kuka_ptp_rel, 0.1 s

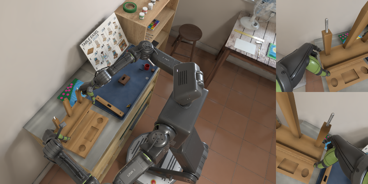R joints 102 1 -96 78 75 -65 86, 526 154 203, -11 29 -95, 99 6 -10, 57, tips 15 -2 125, 15 97 125, 7 45 63, -10 43 56, -22 42 51. L joints 75 76 -63 88 100 -65 23, 512 399 202, -7 -46 -88, -99 -7 11, 58, tips 14 2 125, 14 -97 126, 6 -45 62, -10 -43 56, -22 -42 51. Torso joints 420. Base. Camera 53 597 1276, 19 -51 -84, -87 -48 10

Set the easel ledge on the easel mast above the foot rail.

R: PTP_REL {A1 -0.93, A2 -0.17, A3 -1.48, A4 0.25, A5 -1.10, A6 1.41, A7 1.13}
R: GRIP(42.8)
L: PTP_REL {A1 -1.75, A2 0.18, A3 -0.56, A4 0.19, A5 0.09, A6 2.21, A7 -0.64}
L: GRIP(42.8)
